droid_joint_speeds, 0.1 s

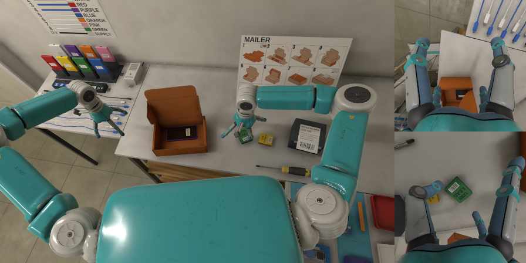R joints 78 54 -79 111 85 -80 56, 420 -187 847, -1 0 -100, 96 29 -1, 80, tips 0 -48 123, 93 0 111, 0 46 123, -95 0 109. L joints 108 73 -116 99 111 -65 -100, 477 357 919, 0 0 -100, 73 68 0, 126, tips 0 73 123, 72 0 123, 0 -73 123, -73 0 123. Torso joints 394. Base. Camera -10 -69 1653, 48 8 -87, -6 -99 -13

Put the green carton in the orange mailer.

[-0.01, 0.02, 0.00, -0.04, 0.00, 0.01, -0.06, 0.36, 0.000, 0.000, 0.000, 0.000, 0.000, 0.000, 0.000, 0.000, 0.000, 0.000, 0.000, 0.000, 0.00, 0.01, 0.00, 0.00, 0.00, 0.00, -0.01, 0.00, 0.000, 0.000, 0.000, 0.000, 0.000, 0.000, 0.000, 0.000, 0.000, 0.000, 0.000, 0.000, 0.000, 0.000, 0.000, 0.00]
